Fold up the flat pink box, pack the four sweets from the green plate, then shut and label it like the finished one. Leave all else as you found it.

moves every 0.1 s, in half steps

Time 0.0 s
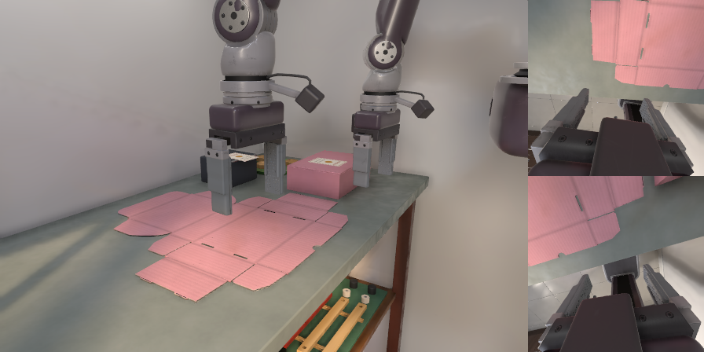C516 R553554432500600500566500575094e579431428 L494544377500600500565500576094e524425367

R503498501 L503498501
B502504502
B507515507
B514529514
R493500494 L493502494 B520542520
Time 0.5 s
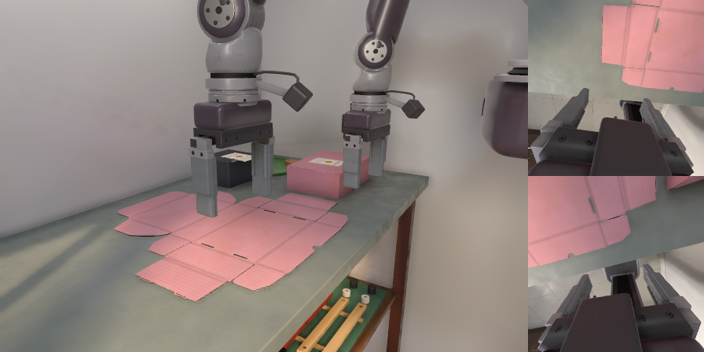C516 R545554428500600500564501577094e572431425 L488543371499600500563501577094e518425363

B523549523
B524552524
B522548523
B519540519
B513528513
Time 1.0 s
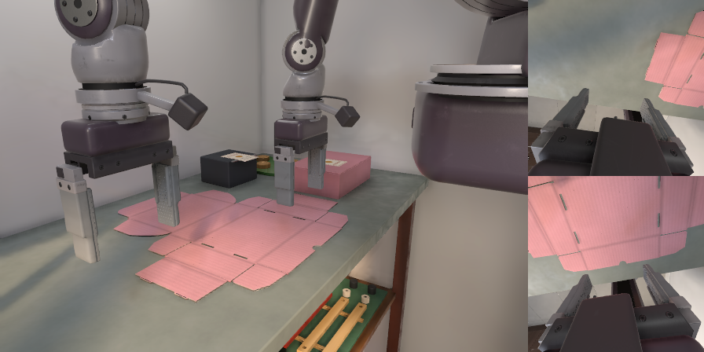C516 R514554409501600500557499582094e543431409 L462545348500600500557500582094e495424343

B506514507
hold
hold
hold
hold
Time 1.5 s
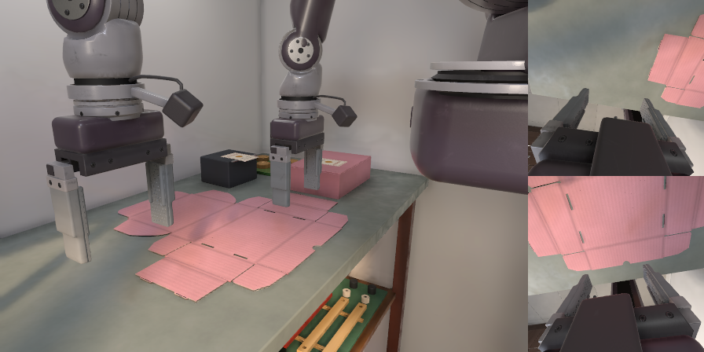C516 R514554408500600500557500582094e539431407 L462544347500600500556500583094e492424340

hold
hold
hold
hold
hold
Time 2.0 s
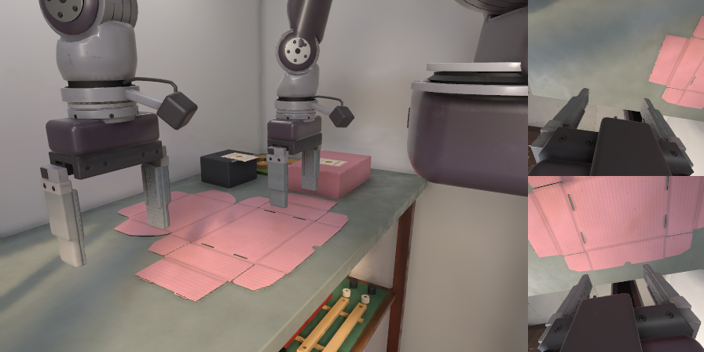C516 R513554408500600500557500582094e539431407 L461544346500600500556500583094e492425340

hold
E494500
E473500
E442501
E414501
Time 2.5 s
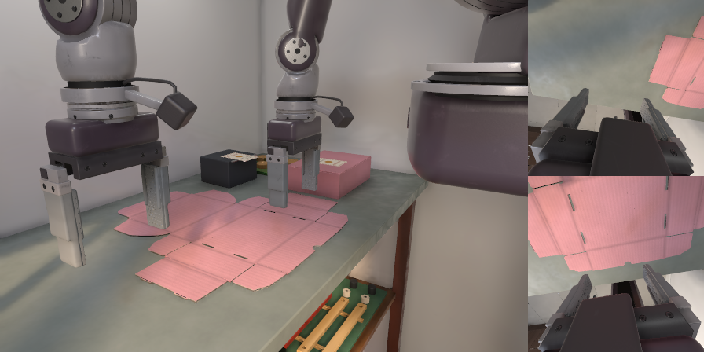C516 R513554408500600500557500582094e539431407 L461544346500600500556500583094e492425340

E403502
E415501
E445501
hold
hold
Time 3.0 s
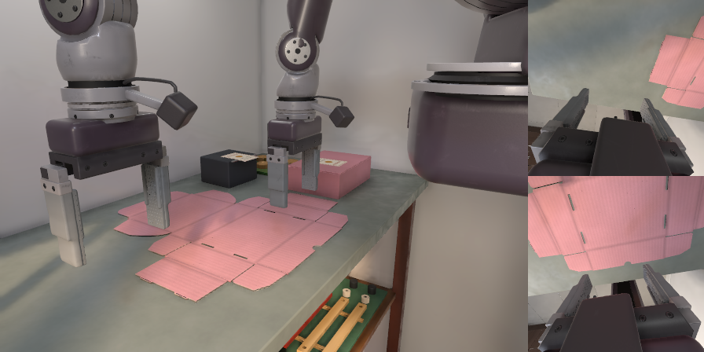C516 R513554408500600500557500582094e539431407 L461544346500600500556500583094e492425340

hold
hold
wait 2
R520500527500500500489 L515502530504514502500
R539502556500500500470 L529506563507530502500
R560504584 L543510595510546502500
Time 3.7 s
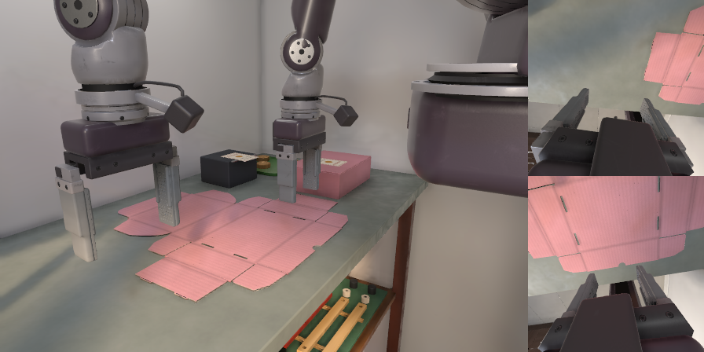C516 R516554413500600500557500582064e540431411 L463545352499600502564498576094e493425343

R571506601500500500481 L551512615514556503500
R575506608 L555512622517562503500
R575506608501502501481 L556512623517562503500
R576510607 L555514625518562502500
R572518600501500499483 L556514626517564500500
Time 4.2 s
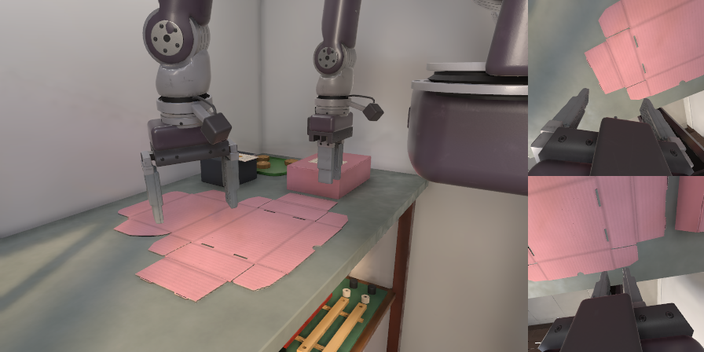C516 R534556441499600499557501582026e549430433 L476549384501599515594494532094e500429359

R556540577 L555512625517564500500
R538560552501500499492 L555514625518564502500
R519566526 L552520622518562502500
R507556507 L549526613518562502500
R501532499 L540546586518560502500
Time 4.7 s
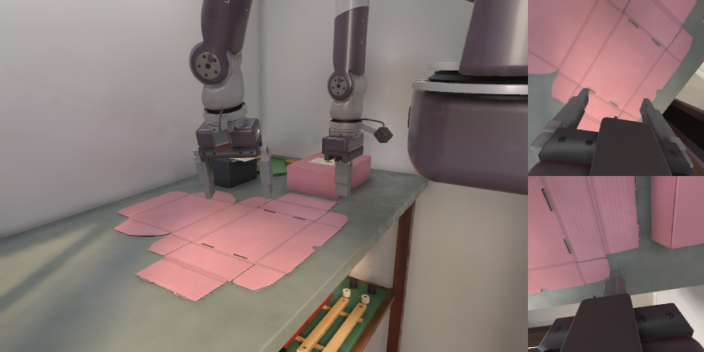C516 R543570453500600500557500582000e550443447 L489555416511596524597495476094e507440374

R501510499 L527564557517556500500
L513566526514546500500
L504554507511532500500
R500498497 L500532500507516502500
hold
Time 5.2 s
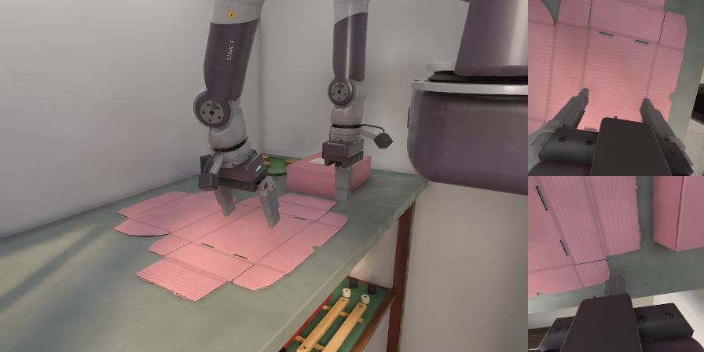C516 R543572453500600500557500582000e549444447 L492569424520594528582499443094e505456379

hold
hold
hold
hold
R500496497 L502498496
hold
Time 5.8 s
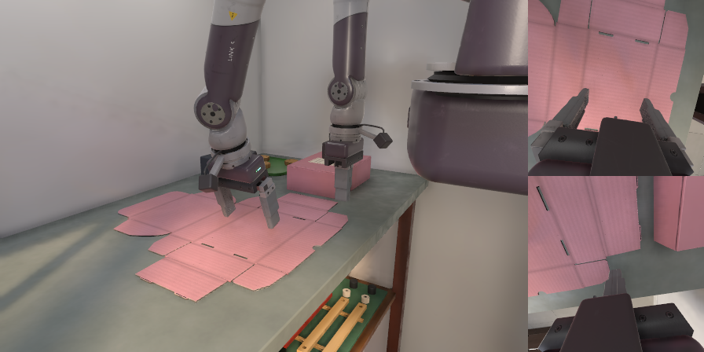C516 R543571453500600500557500582000e549444447 L492569424519594528582500443094e505456378

hold
hold
R501516501 L500516500
R501534504 L500532503
R503534503 L501534501
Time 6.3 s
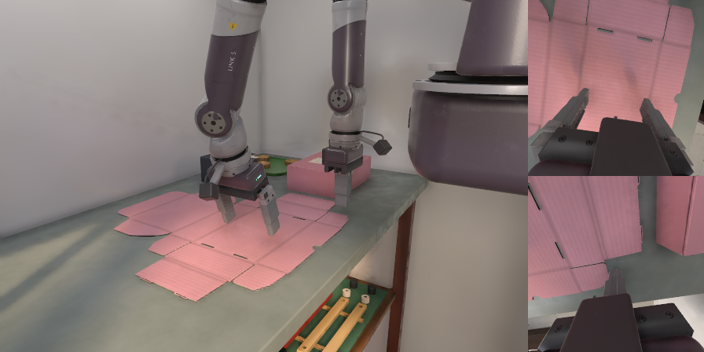C516 R543576454500600500557500582000e548448448 L492574424519594528582500443094e504460379

R501524501 L501524501
R501516499 L503516497
R502512496 L502514496
R500506497 L500510497
L500512497
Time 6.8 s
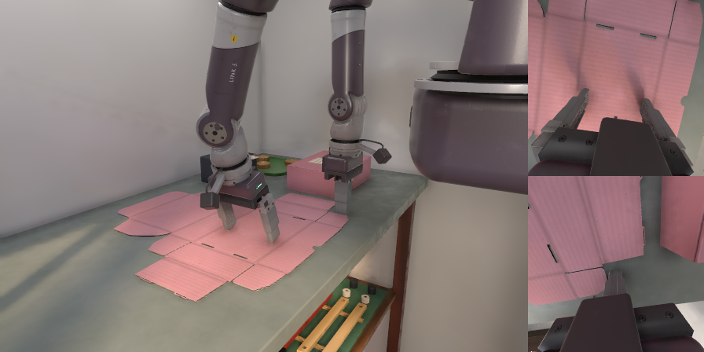C516 R543579454500600500557500582000e547452450 L492576424519594528582501443093e504463380

L500514497
hold
hold
R493502490
R489500483
R491496484
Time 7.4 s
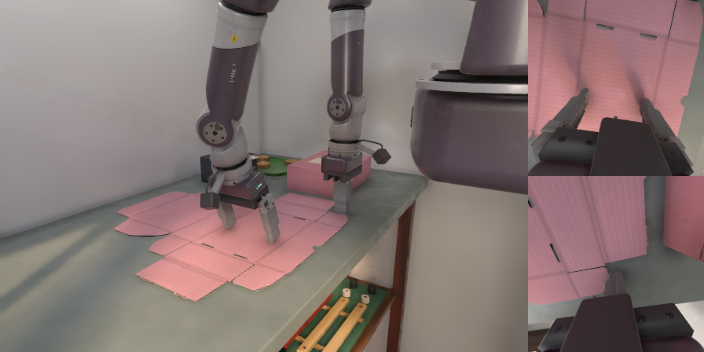C516 R542579452500600500557500582000e546452448 L492577424519594528582501443093e504463380

R493490490
R496480493
R496472493
R492464488
R489460483
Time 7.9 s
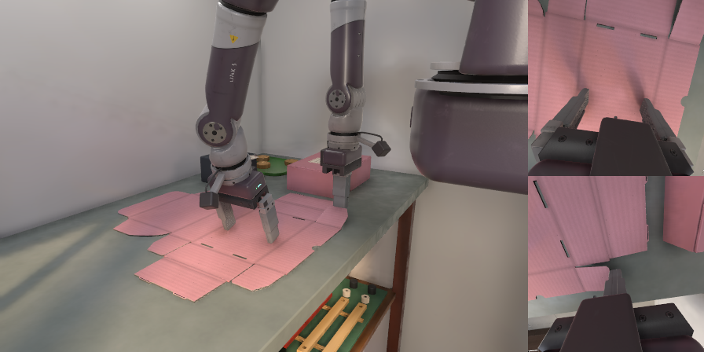C516 R541574451500600500557500582000e547447446 L492577424519594528582501443094e504463380

R481456474
R474456464
R466466450
R458482438
R452510435
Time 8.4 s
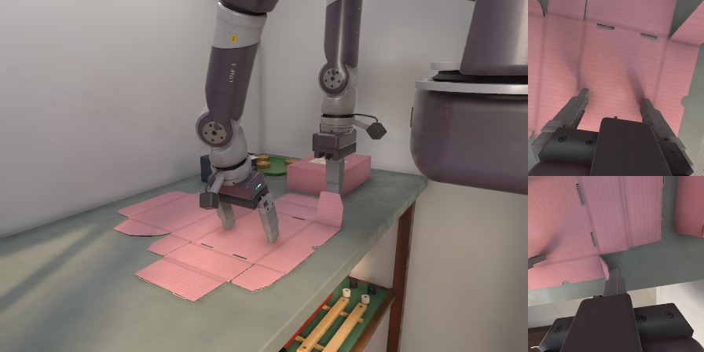C516 R535565441500600500557500582000e544438435 L492577424519594528582501443094e504463380

R454532439
R460546449
R469546461
R481540477
R490532490
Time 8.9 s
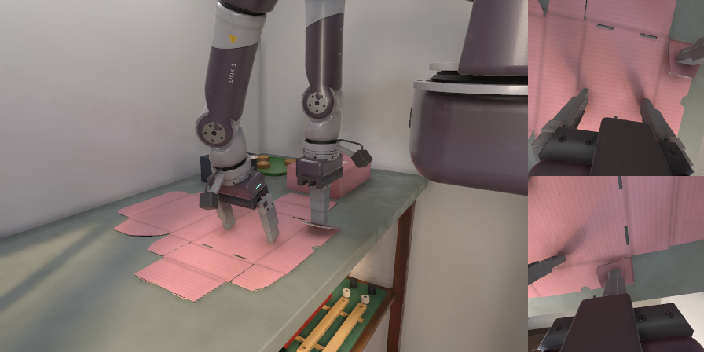C516 R527575429500600500557500582000e534448426 L492577424519594528582501443094e504463380

R494518497
Re533512488
Re531510490
Re531510490
hold
hold
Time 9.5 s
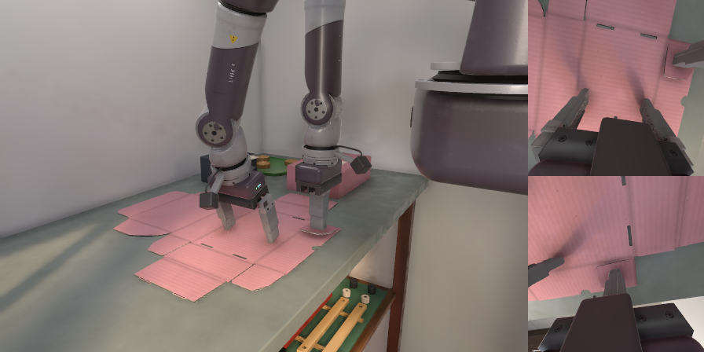C516 R526577428500600500557500582000e534450425 L492577424519594528582501443094e504464380

R487492521e512496510 Le500512503
R476478545e521486525 Le498512504
R470470570
R468466585
R475478596
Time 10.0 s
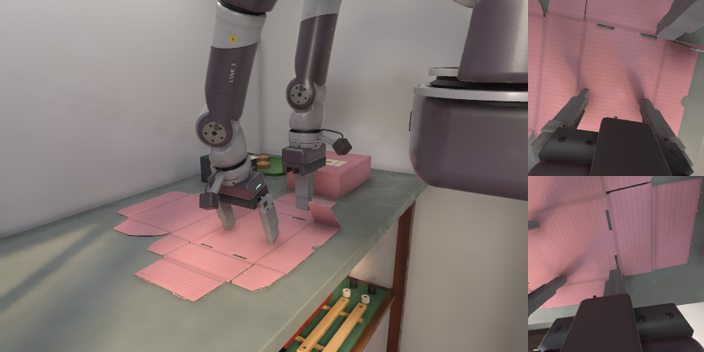C516 R520571444500600500557500582000e538447433 L492577424519594528582501443094e504463380

R483490601
R486500601
R480502601
R466508595
R454512588
